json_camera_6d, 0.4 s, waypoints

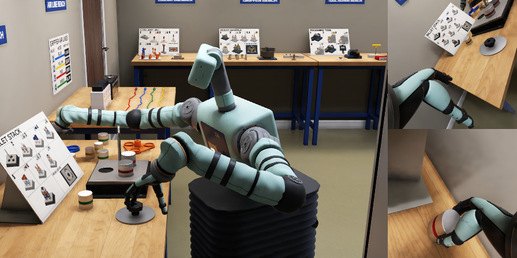R -619 119 1919, -1 96 29, -94 9 -32, 51, tips 13 6 105, 18 70 105, 3 69 105. L -122 206 1188, -1 96 28, 92 12 -37, 81, tips 13 10 103, 18 -89 104, 3 -90 105. Base. Camera 707, 0 -96 -28
{"right": {"position": [-0.619, 0.119, 1.919], "rotation": [0.334, 0.273, -0.902, -0.942, 0.091, -0.322], "gripper": 0.051, "thumb": [0.013, 0.006, 0.105], "index": [0.018, 0.070, 0.105], "middle": [0.003, 0.069, 0.105]}, "left": {"position": [-0.122, 0.206, 1.188], "rotation": [0.391, -0.259, 0.883, 0.920, 0.116, -0.374], "gripper": 0.081, "thumb": [0.013, 0.010, 0.103], "index": [0.018, -0.089, 0.104], "middle": [0.003, -0.090, 0.105]}, "base": [0.000, 0.000, 0.000]}

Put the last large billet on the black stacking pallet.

{"right": {"position": [-0.619, 0.115, 1.917], "rotation": [0.334, 0.273, -0.902, -0.943, 0.090, -0.322], "gripper": 0.034, "thumb": [0.014, 0.027, 0.103], "index": [0.018, 0.055, 0.103], "middle": [0.003, 0.060, 0.104]}, "left": {"position": [-0.121, 0.206, 1.188], "rotation": [0.391, -0.259, 0.883, 0.920, 0.117, -0.374], "gripper": 0.081, "thumb": [0.013, 0.010, 0.103], "index": [0.018, -0.089, 0.104], "middle": [0.003, -0.090, 0.105]}, "base": [0.000, 0.000, 0.000]}
